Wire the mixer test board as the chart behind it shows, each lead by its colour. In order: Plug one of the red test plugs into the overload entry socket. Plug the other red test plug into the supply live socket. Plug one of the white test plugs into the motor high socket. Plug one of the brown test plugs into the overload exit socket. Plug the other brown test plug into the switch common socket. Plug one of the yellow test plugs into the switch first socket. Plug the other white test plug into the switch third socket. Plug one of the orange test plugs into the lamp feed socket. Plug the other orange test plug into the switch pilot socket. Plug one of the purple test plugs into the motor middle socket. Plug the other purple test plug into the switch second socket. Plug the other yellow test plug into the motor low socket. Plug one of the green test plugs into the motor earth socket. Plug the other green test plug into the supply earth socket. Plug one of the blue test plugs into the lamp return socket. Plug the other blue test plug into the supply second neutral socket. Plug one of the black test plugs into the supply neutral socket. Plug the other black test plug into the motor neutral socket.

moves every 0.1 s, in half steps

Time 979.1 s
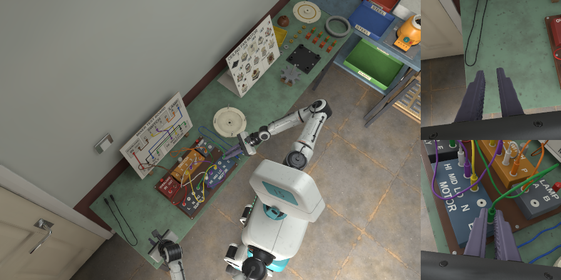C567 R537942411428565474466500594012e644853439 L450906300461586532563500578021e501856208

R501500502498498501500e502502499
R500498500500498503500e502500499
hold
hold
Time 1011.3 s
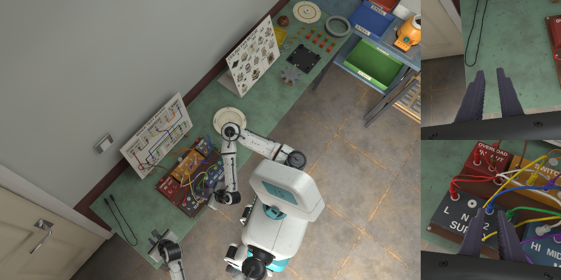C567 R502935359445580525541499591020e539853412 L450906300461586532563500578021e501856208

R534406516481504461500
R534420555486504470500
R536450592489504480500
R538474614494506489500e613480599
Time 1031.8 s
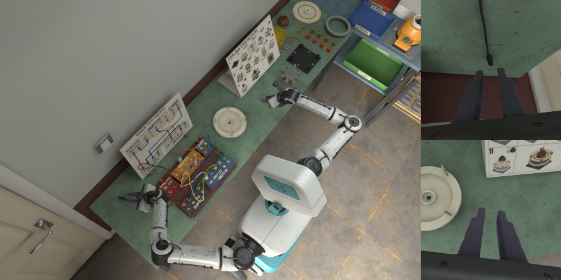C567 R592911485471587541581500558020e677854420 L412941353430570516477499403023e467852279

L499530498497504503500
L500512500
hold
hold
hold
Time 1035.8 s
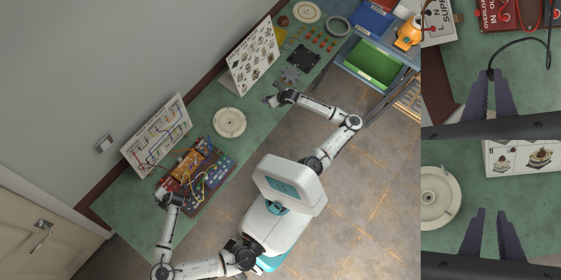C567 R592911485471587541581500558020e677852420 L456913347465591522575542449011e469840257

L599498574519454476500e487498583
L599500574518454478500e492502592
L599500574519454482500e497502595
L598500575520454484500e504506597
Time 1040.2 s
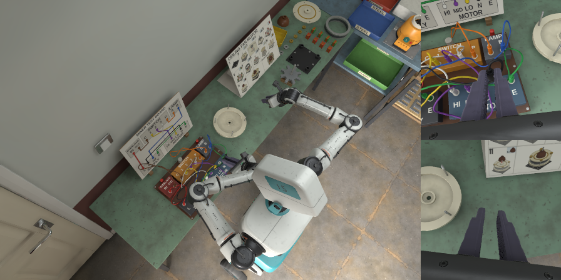C567 R592911485471587541581500558020e677853420 L535916399448571547567501574012e500854338

L495548522504480502500
L485550523
L482540520
L483526514
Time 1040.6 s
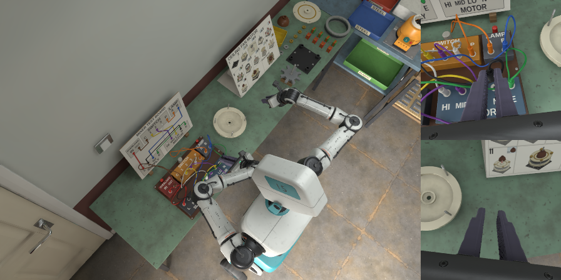C567 R592911485471587541581500558020e677853420 L532925403445570545563500578012e505859340

L491512508
hold
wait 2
L497500500
R503500500 L496500498 B500500497
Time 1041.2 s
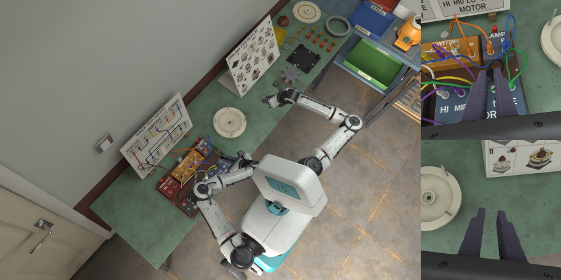C567 R592911485471587541581500558020e677853420 L531926404445570545563500578012e504860339

R507500499 L496500498500498500500 B500500494
R513500500500502500500 L496500498 B500500491
R516500500 L493500495498498501500 B500500489
R516500500500502500500 L491500492500496500500 B500500487
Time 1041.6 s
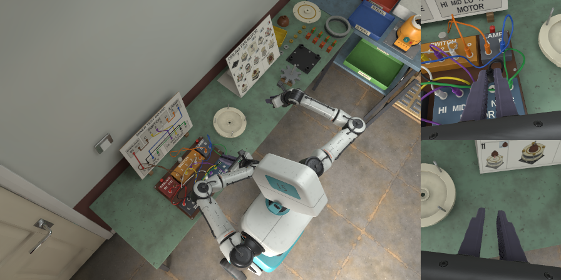C567 R599911485472587542583500555020e681853416 L532926405445570545564500577012e504860341

R513500500500504500500 L487500490500496500500 B500500484
R513500499 L485500489500496500500 B500500482
R513502499 L482500489500494500500 B500500480
R510502499500502500500 L479500486500492500500e489494494 B500500479
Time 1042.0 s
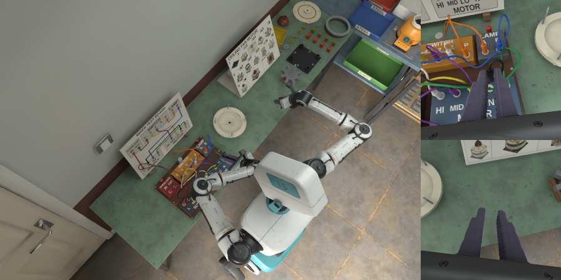C567 R611911484475587544587500549020e688854409 L534926406446570546565500576012e504861345

R507500499 L476500484500492500500 B500500478
R506500500 L475498483500492500500 B500500478
R504500499 L474500483500492500500 B500500478
L473500482500492500500 B500500478
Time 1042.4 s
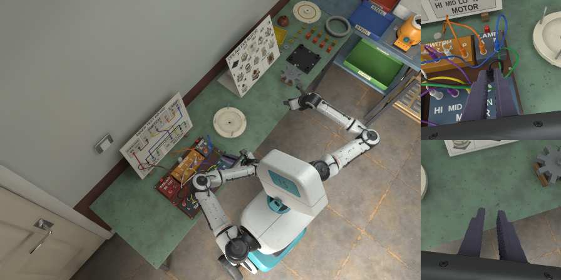C567 R624911482479586545591500542020e695853401 L535926406447570547566500575012e503860349

L472500483500492500500 B500500478
L472500483500492500500 B500500479
R497500503 L475500484499492502500 B500500481
R495500503 L474500484499492502500 B500500482
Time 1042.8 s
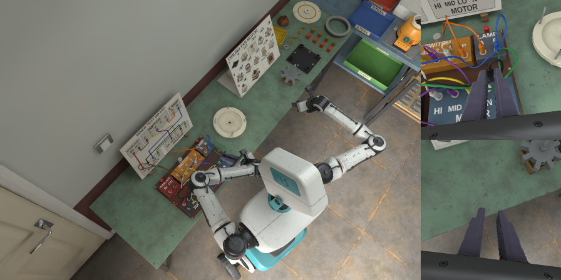C567 R635911480482586547593500537020e700853395 L535926406446570547566500575012e501860352

R492500501 L477500484500492500500e485494493 B500500484
R492500501500498500500 L478500486500492500500 B500500487
R488500503 L480500487500492500500 B500500489
R486500505500498500500 L483500490500494500500 B500500491
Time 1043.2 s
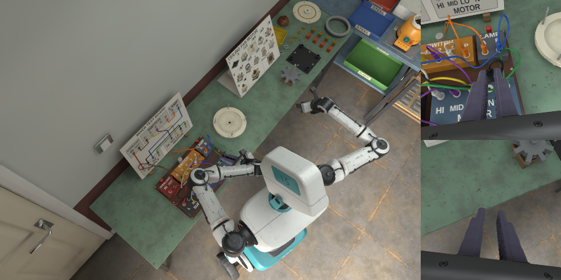C567 R640911478483586547594500533020e703853392 L534926405446570546565500576012e500860355

R488500503500498500500 L486500492500496500500 B500500494
R488500503500498500500 L489500492
R485500504500498500500 L490500493500498500500
R485500504500498500500 L493500495500498500500
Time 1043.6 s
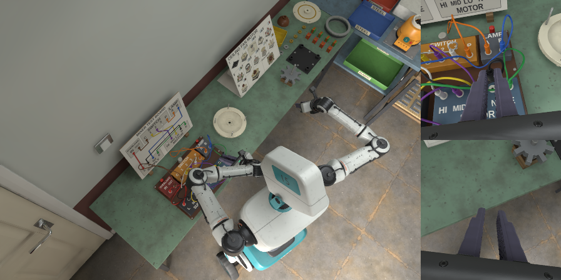C567 R639911478483586547594500534020e703852393 L532926404445570545564500577012e499860355

R490500503500498500500 L497500498500498500500
hold
R500500500
hold
hold
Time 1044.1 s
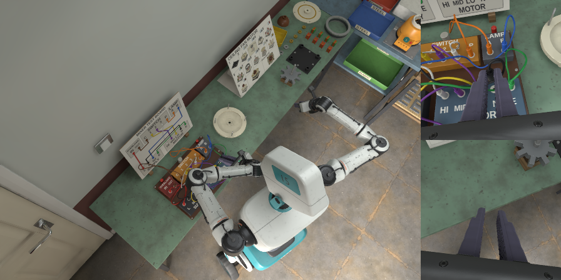C567 R638911479483587547594500535020e702852394 L532926404445570545563500577012e499860355

L498488499500510500500e490476497
L498476496500522500500e476448493
L493470495500538500500e451440475
L493468493498550499500e431442455
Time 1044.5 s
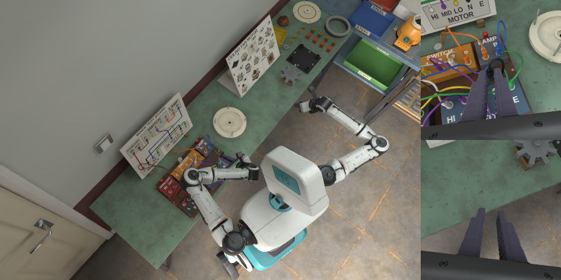C567 R638911479482586547594500535020e702852394 L531921403456570556579500562012e493852352

L491460489498546499500e432446447
L487454483500532500500e441450448
L481452479500506500500e467460467
L476454483500480500500
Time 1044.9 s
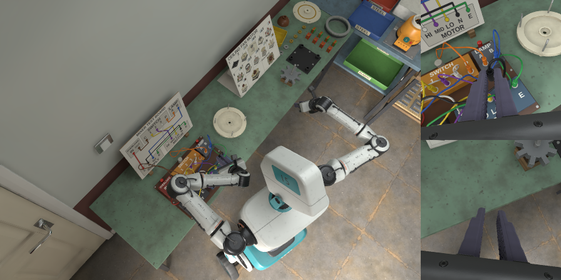C567 R638911479482586547594500535020e702851394 L527911399466571562587500549012e481841342

L477470498500460500500
L481486516500446500500e552506547
L488500523499440502500e576490559
L494508525499440502500e587472557
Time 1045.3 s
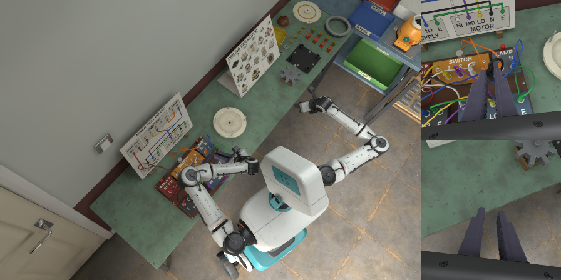C567 R638911479483587547594500535020e702852394 L524908403444571543561501579012e491840350

L498516523502442501500e590472550
L505526521503446500500e577502540
L514538518501460498500e563534533
L521548512500476500500e545546523
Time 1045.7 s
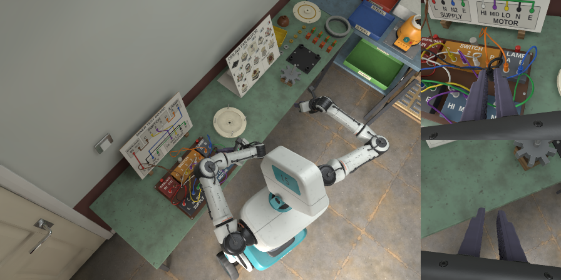C567 R638911479483587547594500535020e702852394 L526915407432570520529500596012e508840360

L527550497500490500500e536536516
L530546485e529528511
L525538486e515526506
L514530490e508522503
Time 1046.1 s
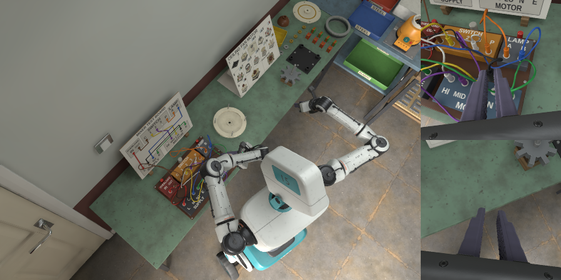C567 R638911479482586547594500535020e702852394 L531925404431570518526500596012e515847362

L505516496
hold
L500500500
hold
L499502502
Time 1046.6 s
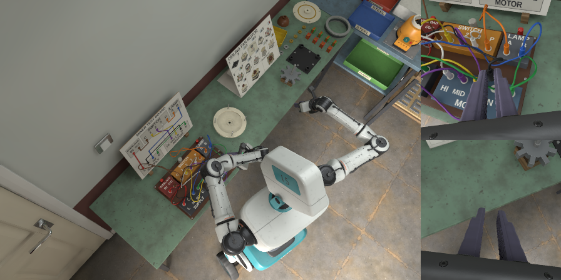C567 R638911479483586547594500535020e702852394 L532926404432571518526500596012e515849362

L491508513
L486518522503500500500
L488532521
L493542513
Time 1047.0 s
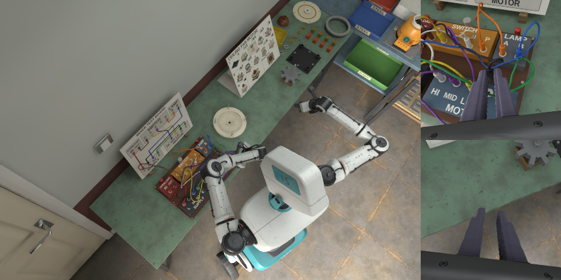C567 R638911479483586547594500535020e702852394 L529931408432570519526499597012e516851362

L497540505
L500532500
L503520495
L507510490
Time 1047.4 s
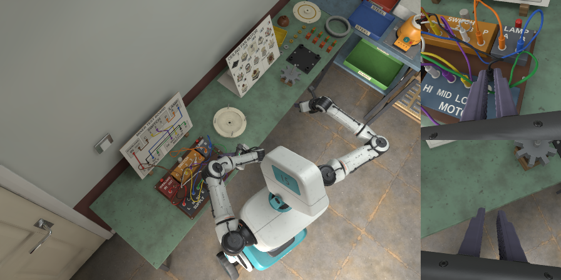C567 R638911479483586547594500535020e702852394 L530938408432570519526499596012e517856362

L508504489e497512498
L509502487e495518497
L508500486e497514498
L505500489
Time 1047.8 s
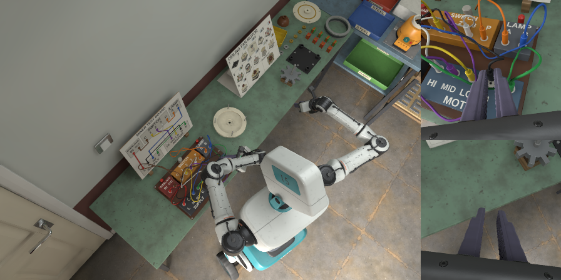C567 R638911479483587547594500535020e702852394 L531938405432570519526499596012e516859362

L505500493
hold
L500504500
L500510500
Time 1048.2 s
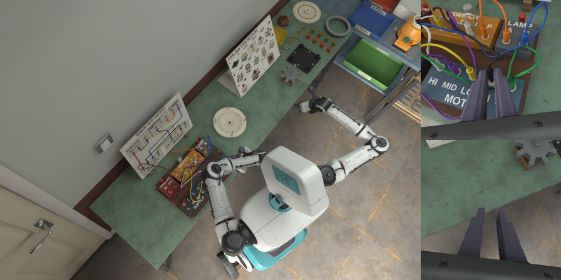C567 R638911479482586547594500535020e702852394 L532938404432570519526499596012e516859362

L500512500
L500510500
L499508502
hold
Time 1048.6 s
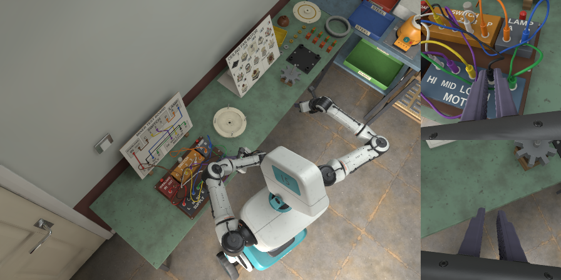C567 R638911479482586547594500535020e702852394 L532940404431570519526499597011e517860362

hold
hold
L500510500500500497500
L500516497498500496500
L501522496496502495500
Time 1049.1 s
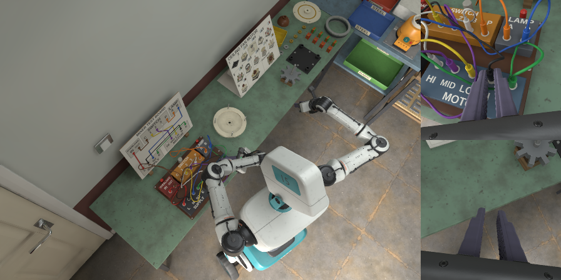C567 R638911479482586547594500535020e702852394 L532941404432571519526499597011e517861362

L500528493496502492500
L500526493
L502518494
L501510498497498498500
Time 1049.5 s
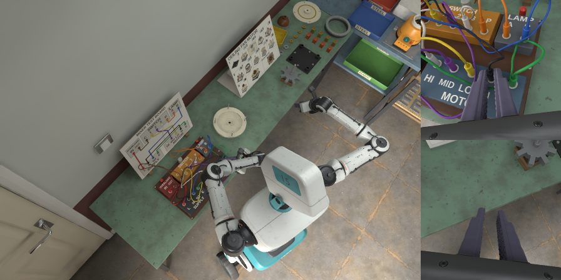C567 R638911479482586547594500535020e702852394 L532942404433571520527499596011e516862361

L500500500499498502500
L500498500
hold
hold
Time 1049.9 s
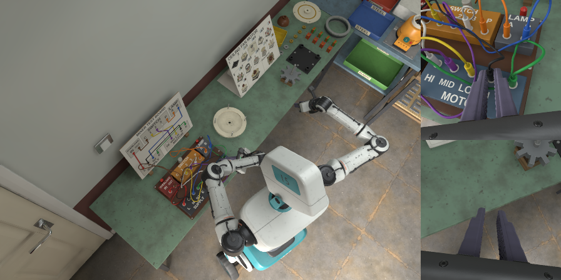C567 R638911479483587547594500535020e702852394 L532942404432571519526500597011e517862362

L500498500500500500510
L500498500502500501509
hold
hold
L506498499498500499500
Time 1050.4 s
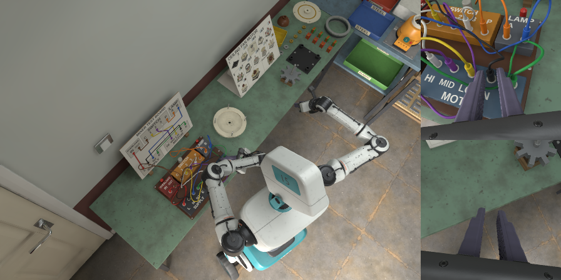C567 R638911479482586547594500535020e702852394 L532942404432571519526499597020e517862362

L515494496497500493500
L519478494494500478500
L517456490489500457500e425458481
L503428485486502451500e401448466
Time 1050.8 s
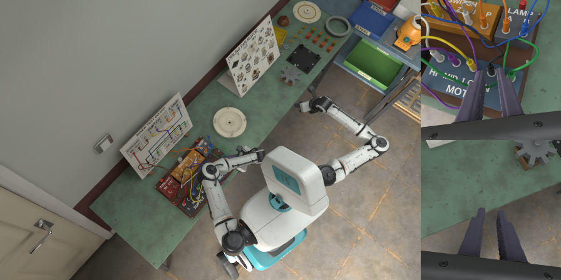C567 R638911479482586547594500535020e702852394 L535937403445582515526500597020e509857360

L484408478487506456500e395442454
Re500504500 L456414466491508469500e397452441
L429438452493508483500e398470427
Re500492500 L408462439494508491500e404478414
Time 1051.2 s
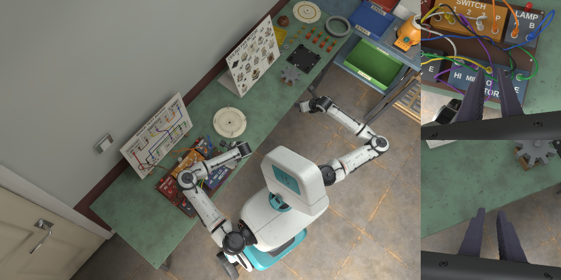C567 R638911479482586547594500535020e702851394 L526919396467594511532499595020e486847347

L402484430496508495500e408484402
L400492431497510498500
L400494431499510502500
L399494432499510504500
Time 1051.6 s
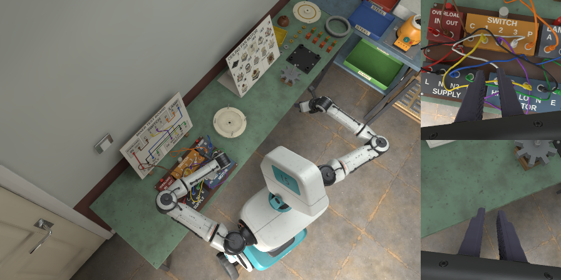C567 R638911479482587547594500535020e702852394 L504916381471595513539500592020e467845323

L399494432498510506500
L400494431500510507500e465490374
L398494429501510508500e475492364
L399492432503510507500e489502361
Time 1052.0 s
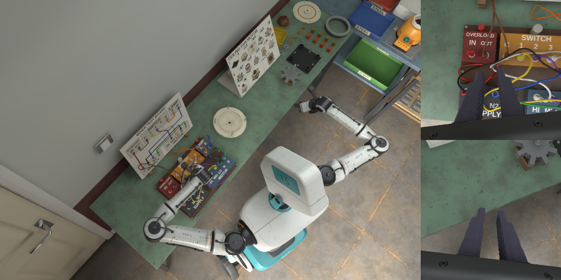C567 R638911479482586547594500535020e702852394 L482915366468593516547501588020e458844295

L400494431503512507500e504506360
L400496431503512510500
L400494431504510508500
L400494431503510507500
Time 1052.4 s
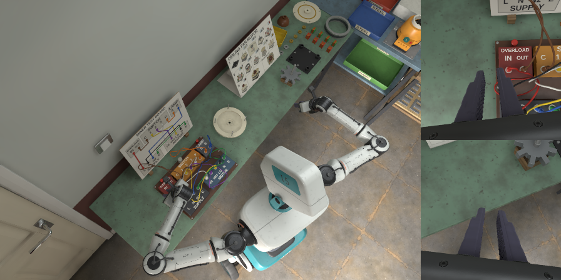C567 R638911479482587547594500535020e702852394 L460914351465591522554500584020e462846264

L399494432503510507500
L399494432504510508500
L400492431505510506500
L403492433505508506500
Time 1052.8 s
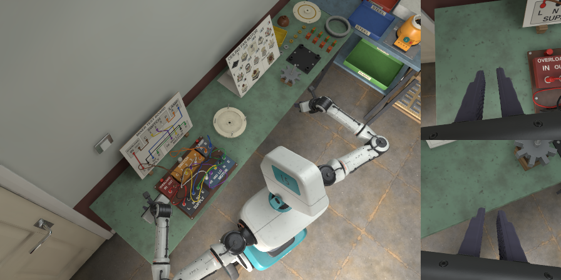C567 R638911479482586547594500535020e702852394 L437912336463588528561500580020e473849242

L409494438505506506500
L427496450504506505500
L453496469
L476498485
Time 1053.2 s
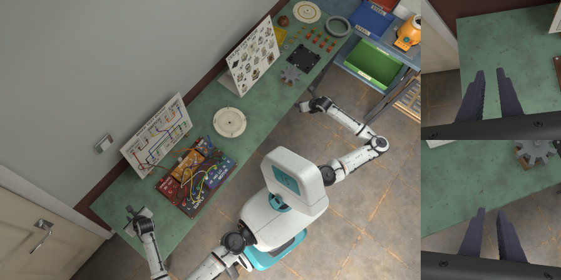C567 R638911479482586547594500535020e702852394 L421911325462586533564499577020e479850235

hold
L498500499
hold
hold
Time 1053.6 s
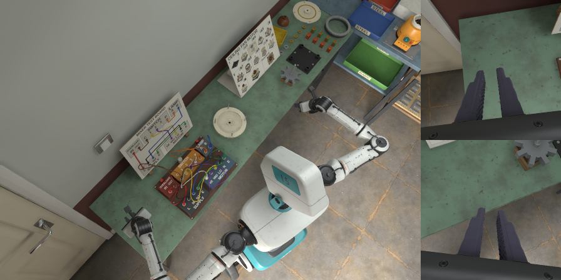C567 R638911479482586547594500535020e702852394 L420911324461586532564500577020e479850235

hold
hold
hold
hold
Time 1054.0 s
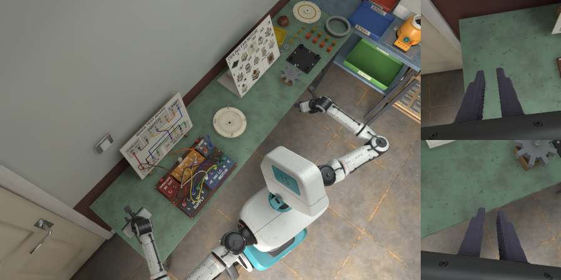C567 R638911479483586547594500535020e702852394 L420911324461586532564500577020e479850235

done
